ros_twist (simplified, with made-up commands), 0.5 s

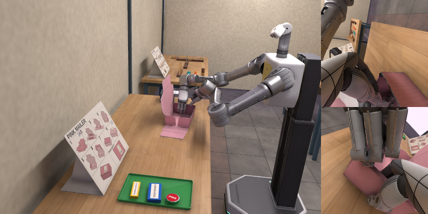R 634 -112 20, 9 -2 -100, 1 100 -2, 6, tips 17 41 134, 25 64 135, 7 62 134, -11 60 131. L 582 -95 84, 64 -5 -76, 12 99 3, 0, tips 19 -45 119, 20 -56 119, 7 -48 70, -11 -46 62. Base. Camera 523 1815 784, 13 -93 -36, -99 -15 3

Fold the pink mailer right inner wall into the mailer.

right_twist: {linear: {x: 0.000, y: 0.000, z: 0.000}, angular: {x: 0.00, y: 0.00, z: 0.00}}
right_gripper: {position: 0.000}
right_thumb: {thumb_x: 0.000, thumb_y: 0.000, thumb_z: 0.000}
right_index: {index_x: 0.000, index_y: 0.000, index_z: 0.000}
right_middle: {middle_x: 0.000, middle_y: 0.000, middle_z: 0.000}
right_ring: {ring_x: 0.000, ring_y: 0.000, ring_z: 0.000}
left_twist: {linear: {x: 0.000, y: 0.000, z: 0.000}, angular: {x: 0.00, y: 0.00, z: 0.00}}
left_gripper: {position: 0.000}
left_thumb: {thumb_x: -0.007, thumb_y: 0.037, thumb_z: 0.016}
left_index: {index_x: -0.006, index_y: -0.034, index_z: 0.020}
left_middle: {middle_x: 0.000, middle_y: 0.000, middle_z: 0.002}
left_ring: {ring_x: 0.000, ring_y: -0.001, ring_z: 0.000}
cmd_vel: {linear: {x: 0.000, y: 0.000}, angular: {z: 0.000}}
